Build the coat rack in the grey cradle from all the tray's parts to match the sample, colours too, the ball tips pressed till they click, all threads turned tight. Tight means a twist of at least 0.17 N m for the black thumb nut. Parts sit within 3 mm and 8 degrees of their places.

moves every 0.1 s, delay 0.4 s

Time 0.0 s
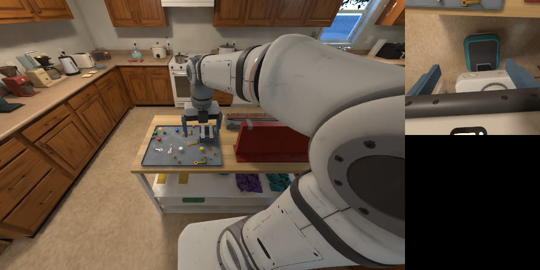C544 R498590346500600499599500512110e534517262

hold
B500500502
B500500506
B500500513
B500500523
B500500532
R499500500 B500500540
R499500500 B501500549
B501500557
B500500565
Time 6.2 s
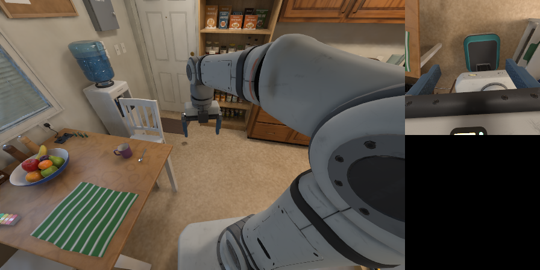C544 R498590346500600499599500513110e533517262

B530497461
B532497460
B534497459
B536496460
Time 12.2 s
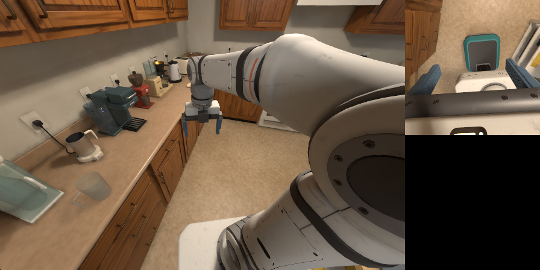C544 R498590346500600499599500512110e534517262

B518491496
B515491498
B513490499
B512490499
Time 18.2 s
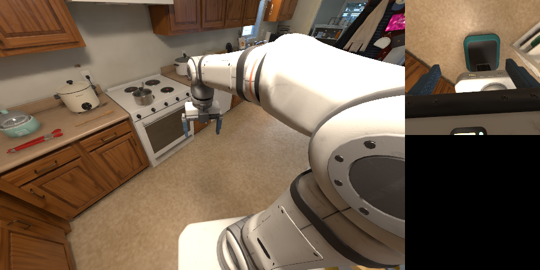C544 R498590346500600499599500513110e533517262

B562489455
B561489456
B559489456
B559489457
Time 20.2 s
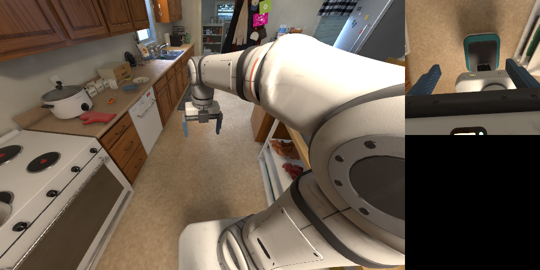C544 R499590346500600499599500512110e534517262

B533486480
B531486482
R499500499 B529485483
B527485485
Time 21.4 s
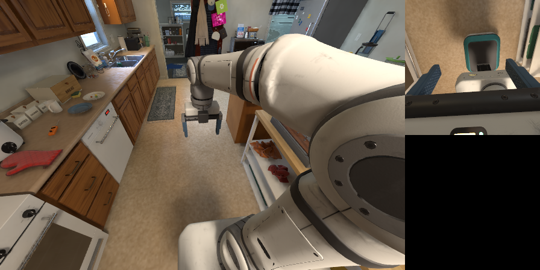C544 R498590346500600499599500512110e533517263

B511485502
B509485502
B507485501
B505485500
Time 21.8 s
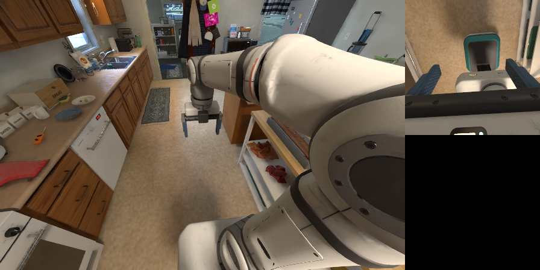C544 R498590346500600499599500513110e533517261

B503485500
hold
hold
hold
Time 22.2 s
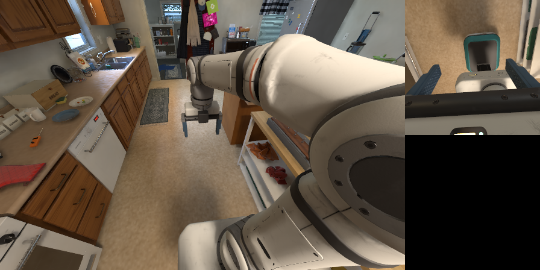C544 R498590346500600499599500512110e534517262

B500500499
B501500494
B504500484
B507500470
B509500455
R501500501 B510500441
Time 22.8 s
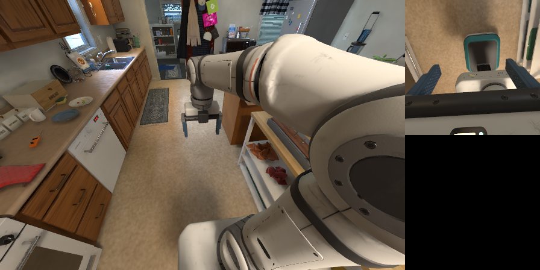C544 R498590346500600499599500513110e534517262

B512499428
B514499417
B516499408
R501500500 B516499400
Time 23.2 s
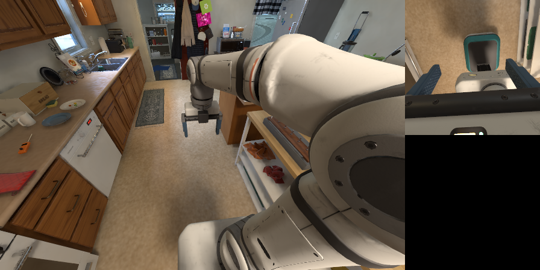C544 R498590346500600499599500513110e533517262

B518498393
R502500501500501500500 B518497389
B517497387
B516496388
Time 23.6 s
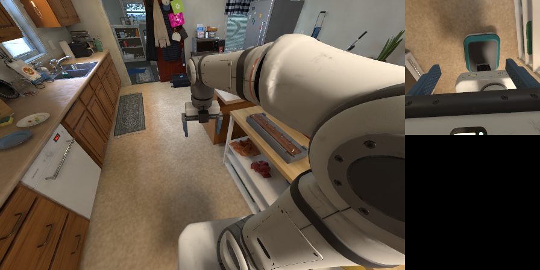C544 R498590346500600499599500513110e533517262

B517493396
B515495406
R498500499 B512496413
B512492429
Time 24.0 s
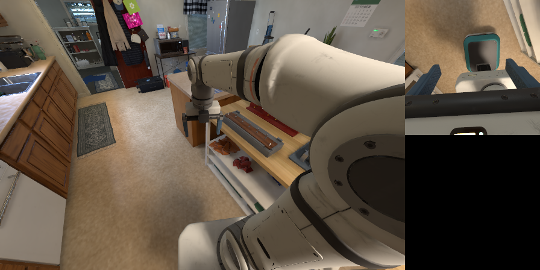C544 R499590346500600499599500512110e533517261

B510491443
B507492453
R496499496 B506490466
R500500500500499500500 B504489480
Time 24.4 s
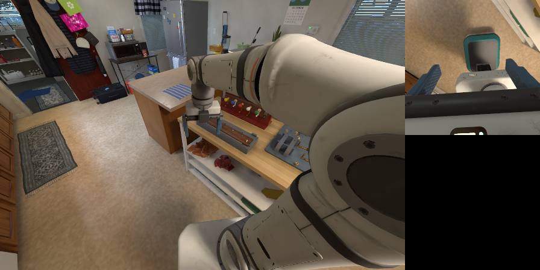C544 R499590346501600500599499512110e535517263

R501501501 B502490487
B506489482
B512489472
B519489464
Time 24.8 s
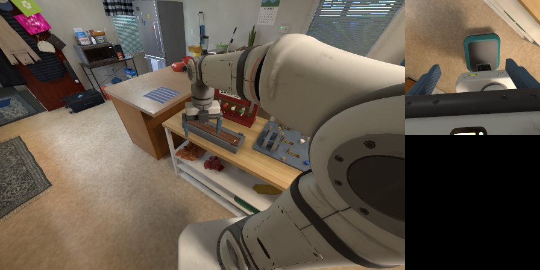C544 R499590346500600500599500512110e534517262

B524492459
R498499498 B530491446
B534491435
B536493429
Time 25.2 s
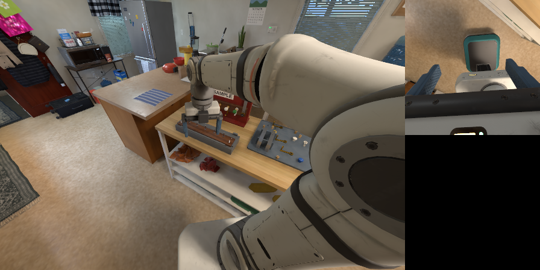C543 R499590346501600500599499513110e535517264

B537493421
B540490416
B538491416
B534495420
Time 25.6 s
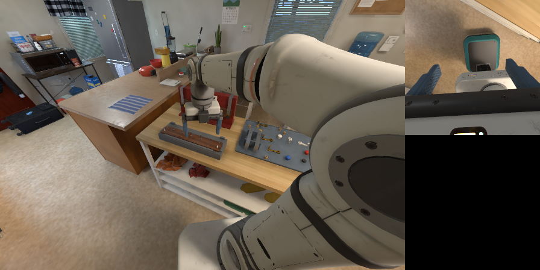C544 R498590346500600499599500513110e533517261

R495498493 B535490430
B532488441
B524491446
B520489457
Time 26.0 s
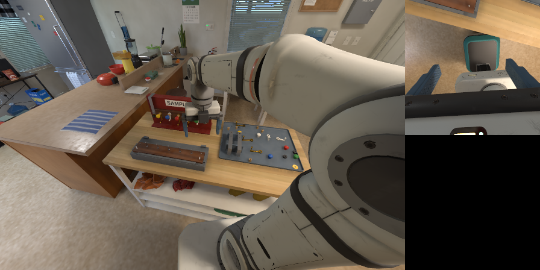C544 R498591346500600499599500513110e531517262

R498499497 B515485476
B508485485
R497499497
hold
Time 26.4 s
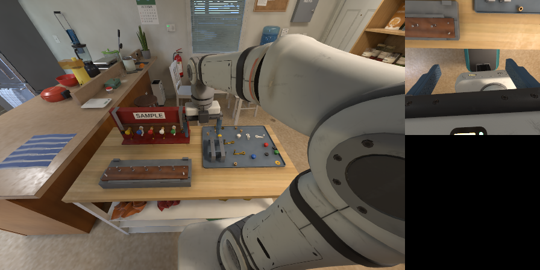C544 R498591346500600499599500513110e532517261

hold
hold
hold
hold
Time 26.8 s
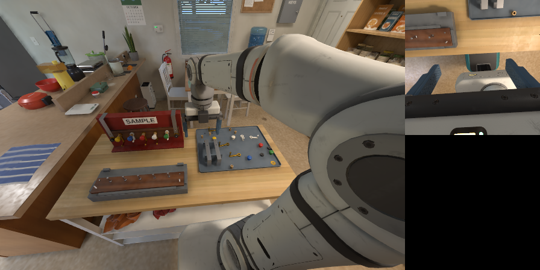C544 R498590346500600499599500513110e534517261

R501500500
hold
hold
hold
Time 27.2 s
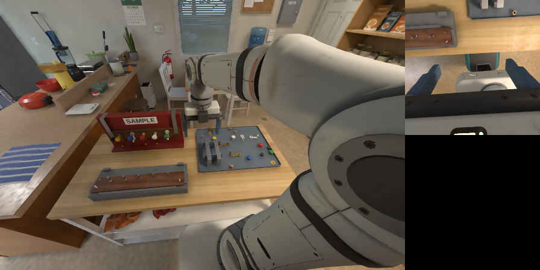C544 R498590346500600499599500513110e534517262

hold
R501521504500500500460 B500500500
R502541509500500500460
R504551518500500500460
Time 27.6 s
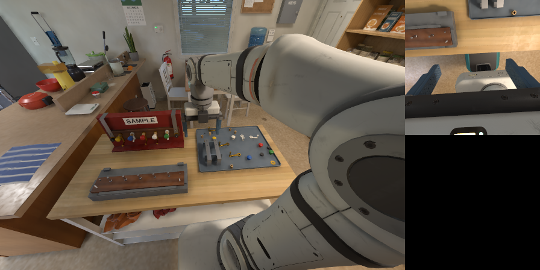C544 R498590346500600499599500513110e534517262

R505547525500501500460
R507546530500501500460
R507546534501501500460
R507546535501501500467
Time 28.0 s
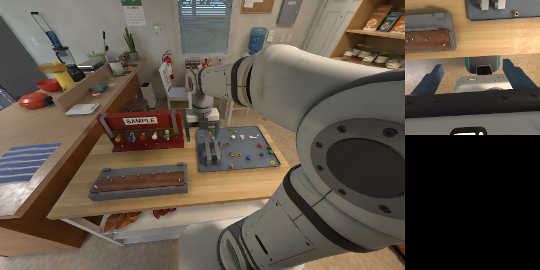C544 R499598348500600499599500513100e532517265

R508545535
R508545535
R508546536
R507546535501501500500
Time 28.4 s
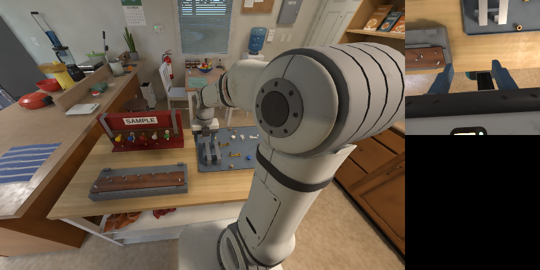C544 R501618359500600499599500511064e527518281

R507545535
R507544532
R506542529
R505533521501501500500
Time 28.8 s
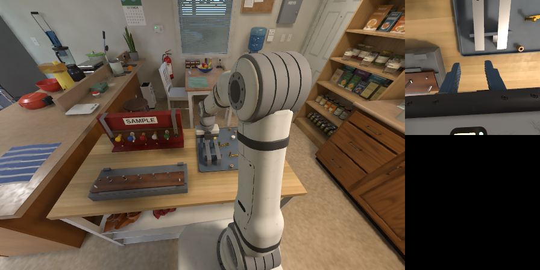C544 R505639375500600499599500511040e523524301

R503522513
R501510506
hold
hold
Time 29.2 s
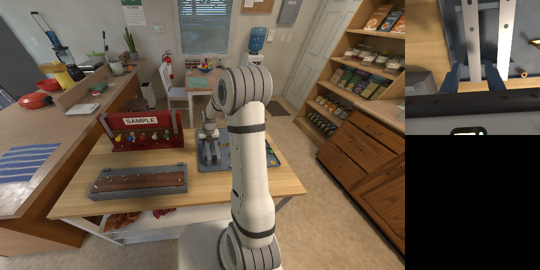C544 R507657388500600499600500510040e520533320

hold
hold
R500505500
R500511500
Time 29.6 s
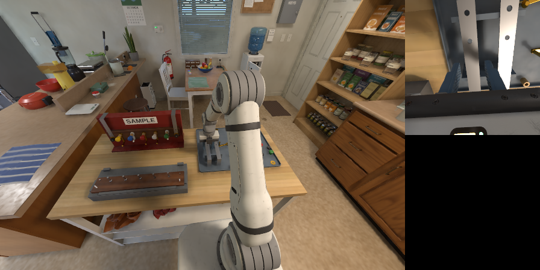C544 R508661390500600500600500509040e520537326

R500514500
R500511501
R500506500
hold
hold
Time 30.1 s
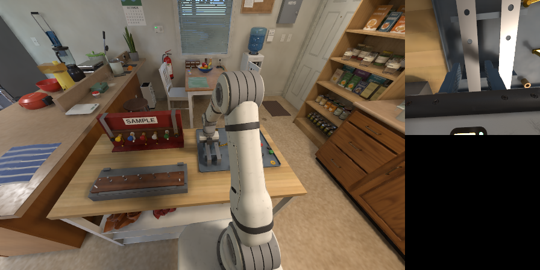C544 R508664390500600500600500509040e520538327

hold
R500499500500499500460
hold
R500500500
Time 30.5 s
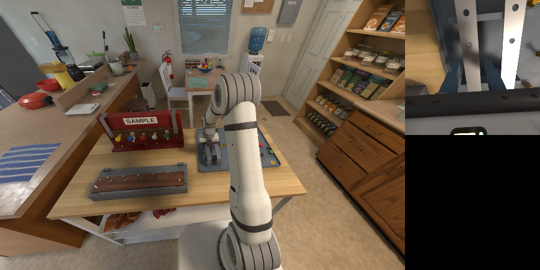C544 R508667391500600500600500509040e519539329

hold
hold
hold
R500497500
R500492500
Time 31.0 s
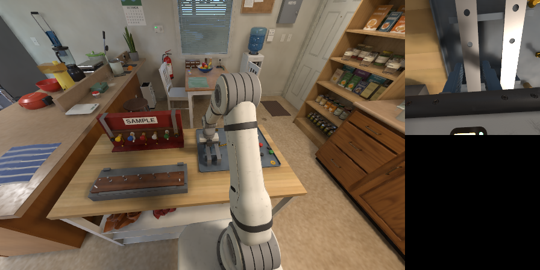C544 R508667391500600500600500510028e519539329

R500481500
R500469499
R500459499
R500455499
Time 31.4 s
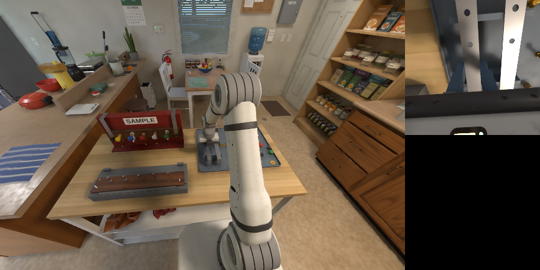C544 R508666391500600500600500510024e519539329

R495460498499497500500
R487471496499492500500
R475484493500485500500
R464493489500478500500
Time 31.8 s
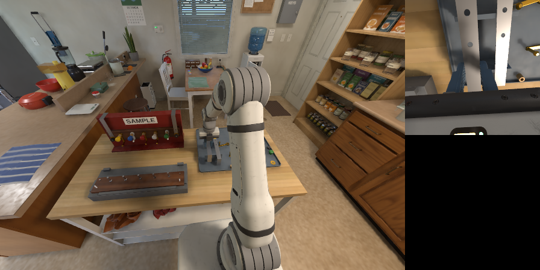C544 R508653391500600500600500510024e521535322

R457498486500473500500
R453499485500471500500
R452500485500470500500
R452500484500470500500
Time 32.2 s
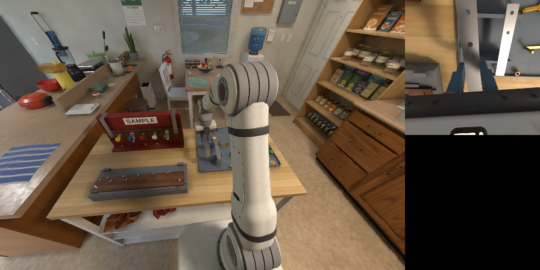C544 R502643389500600500598500521024e520530315

R452500485500470501500
R452499485500470501500
R453499485500470500500
R453499484500470500500
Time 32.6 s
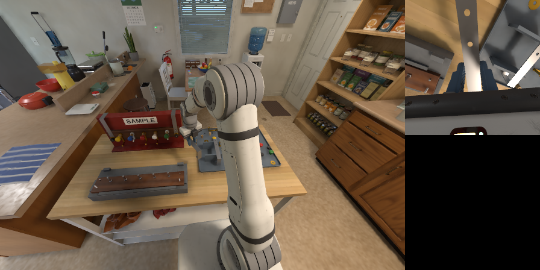C544 R481642383501600500578499562024e512530313

R452499485500470500500
R452499485500470500500
R452499485500470500500
R453500484500470501500
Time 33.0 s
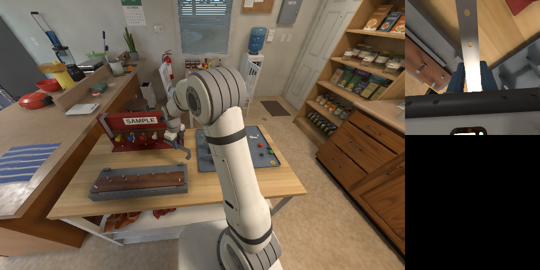C544 R462642376500600500545499590024e504532311

R453499485500470501500
R453499485500470500500
R452499485500470500500
R452500485500470500500
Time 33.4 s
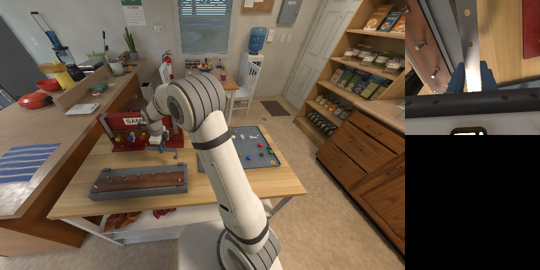C544 R442642370500600500502500600024e495535310

R453500485500471500500
R453499485500471500500
R452499485500470501500
R452499484500470501500
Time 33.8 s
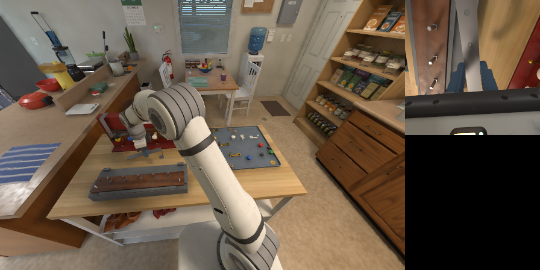C544 R422642364500600500460500592024e485539309

R453500484500470500500
R453500485500470500500
R453502485500470501500
R453504485500470501500
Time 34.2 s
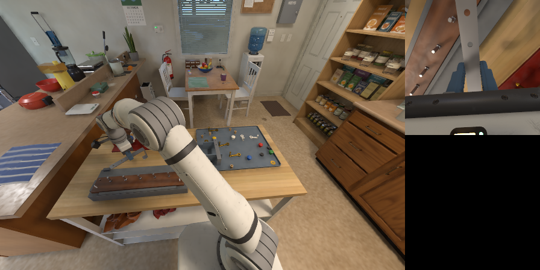C544 R405642359500600500429500570024e474547308

R454509485500471500500
R457513486501473500500
R465514490501478501500
R477509493500485501500
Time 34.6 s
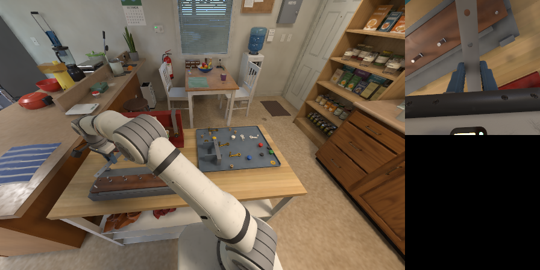C544 R383643352500600499404500529024e462558307

R488504496500492501500
R495501498
hold
hold
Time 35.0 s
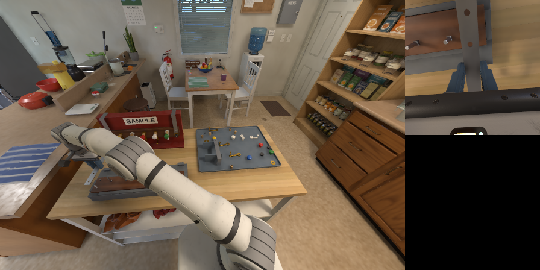C544 R366648347500600500400500493024e450575306

hold
R500499505500501499500
R500500509
R500506509
R500510506500501500500
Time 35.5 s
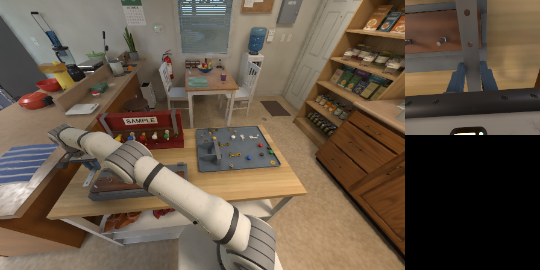C544 R364649346499600500401499489024e448579306

R500516502
R500520501
R500518500
R500511500
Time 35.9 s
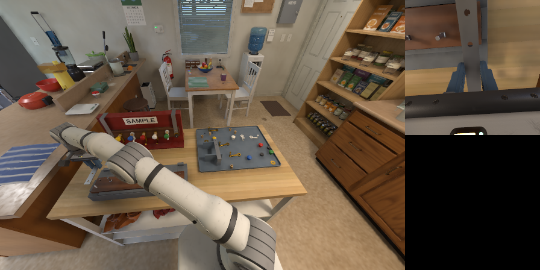C544 R364649349500600500401500490024e447582308

R500504500
R500501500
hold
hold
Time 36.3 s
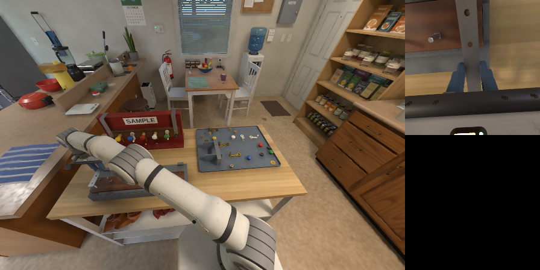C544 R364657349500600500400500490024e446585308

R500503499
R500506499
R500509500
R500509500
R500511500
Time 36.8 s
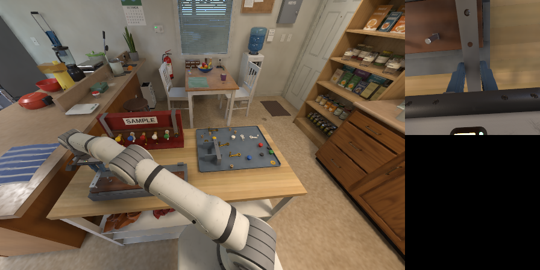C544 R364658350500600500400500490024e446586309

R500513500
R500512500
R500508500
R500503500
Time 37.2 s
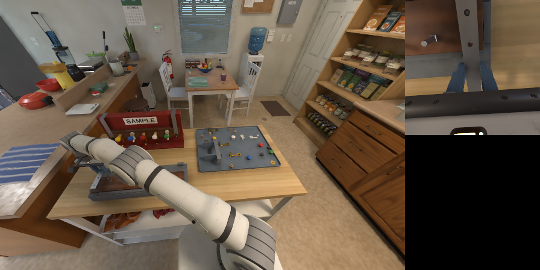C544 R364662349500600500400500490024e446587309

hold
hold
R500501500500500500516
hold
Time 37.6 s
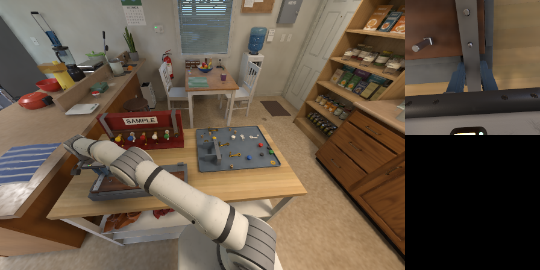C544 R364667349500600500400500490024e445589309

hold
hold
R500498500
R500494500
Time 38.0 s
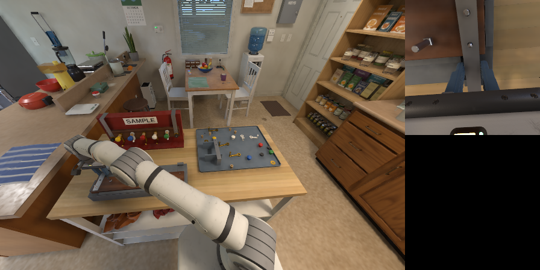C544 R364667349500600499400500490031e445589309

R501489500500501500500
R504485501500502500500
R513486504500507500500
R528491508500516500500
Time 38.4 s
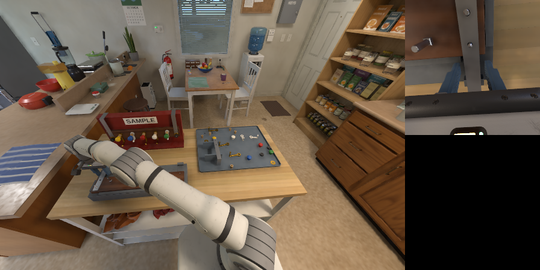C544 R364667349500600499400500490040e445589309

R545496513500525500500
R560498516500533500500
R568499518500538500500
R571500519500540500500
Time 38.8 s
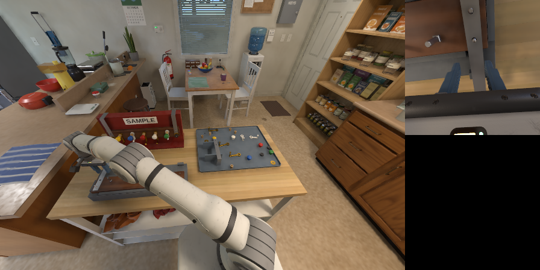C544 R366662350500600499400500495040e447584309

R571501519500541499500
R571500519499541499500
R572500519499540499500
R572500520500540499500
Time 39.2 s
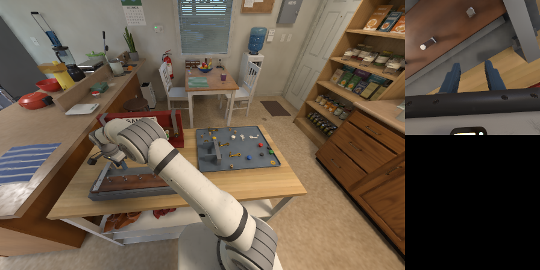C544 R392661357499600500410499544040e460563311

R571500520500540499500
R571500519500540499500
R571500519500540499500
R571500519500540499500
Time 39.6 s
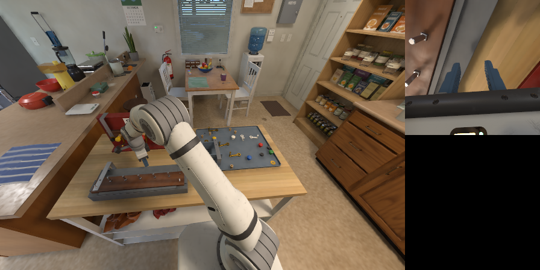C544 R421661365499600499450500587040e476549314

R571499520500540500500
R571499520500540500500
R571500520500540499500
R571500520499540499500
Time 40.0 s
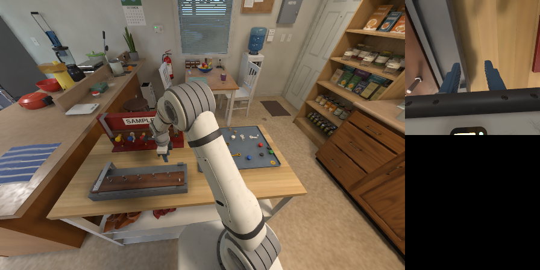C544 R451661373500600500506500600040e491541317

R571500520499540499500
R572500519500541499500
R569500518500539499500
R564499518500536499500
